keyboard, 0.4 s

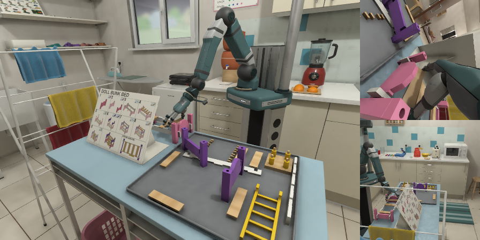R -42 380 929, -36 92 18, -60 -8 -80, 96, tips 14 -20 118, 21 112 120, 4 128 116. Base. Camera 462, -2 37 93, 100 4 0

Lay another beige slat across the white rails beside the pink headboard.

> a1 f9 w1
